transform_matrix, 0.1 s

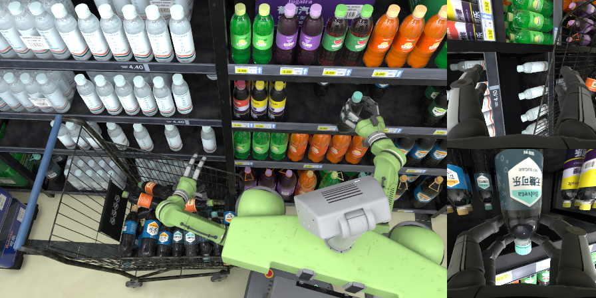R 606 -33 1269, 86 49 -12, -49 87 1, 54, tips 18 -34 146, 18 36 146, -18 22 146, -18 -19 146. L 313 487 1029, 89 -12 -44, -45 0 -89, 126, tips 19 73 147, 18 -73 147, -18 -73 147, -18 73 146. Base. Camera -257 151 2432, 44 17 -88, 27 -96 -5
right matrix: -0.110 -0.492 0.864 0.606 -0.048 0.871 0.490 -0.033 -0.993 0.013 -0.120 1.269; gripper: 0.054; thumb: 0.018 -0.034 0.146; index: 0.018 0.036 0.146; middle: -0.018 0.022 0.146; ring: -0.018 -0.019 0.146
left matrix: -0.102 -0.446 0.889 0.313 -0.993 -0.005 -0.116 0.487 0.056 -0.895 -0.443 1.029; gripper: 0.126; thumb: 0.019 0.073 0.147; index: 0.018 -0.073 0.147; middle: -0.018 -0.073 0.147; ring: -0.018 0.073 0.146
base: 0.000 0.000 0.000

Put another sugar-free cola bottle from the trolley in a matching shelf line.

right matrix: -0.110 -0.476 0.872 0.645 -0.050 0.879 0.474 -0.028 -0.993 0.009 -0.121 1.269; gripper: 0.039; thumb: 0.018 0.003 0.131; index: 0.019 -0.014 0.122; middle: -0.018 -0.025 0.117; ring: -0.017 0.023 0.121
left matrix: 0.074 -0.491 0.868 0.298 -0.968 -0.243 -0.055 0.504 0.238 -0.837 -0.493 1.026; thumb: 0.019 0.074 0.147; middle: -0.018 -0.074 0.147
